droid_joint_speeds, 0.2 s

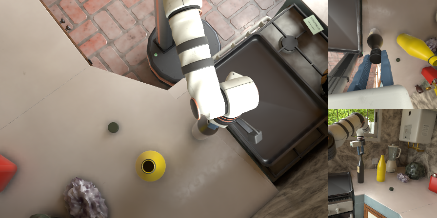R joints -45 143 53 -31 72 -47, 510 -405 308, 6 -12 -99, 45 -88 13, 31. Torso joints 930. Camera 510 -570 1030, -15 12 -98, 62 78 0

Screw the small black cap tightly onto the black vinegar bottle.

[0.00, 0.00, 0.00, 0.00, 0.00, 0.00, 1.00, 0.000]
